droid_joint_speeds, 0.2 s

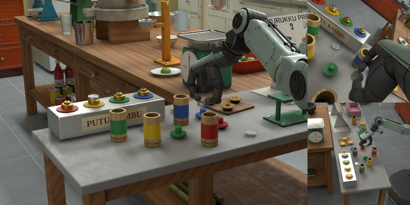R joints 36 7 100 18 -75 -20, 555 -238 89, 2 10 -99, 97 -23 0, 12, tips 23 33 129, 24 76 131, 8 53 77, -13 50 69. Torso joints 735. Camera -219 866 520, 62 -72 -30, -76 -65 -2

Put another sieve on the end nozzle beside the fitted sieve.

[-0.47, 0.26, -0.18, -0.32, 0.07, 0.57, 1.00, 0.000, 0.000, 0.000, 0.000, 0.000, 0.000, 0.000, 0.005, -0.006, 0.000, 0.000, 0.000, 0.000]
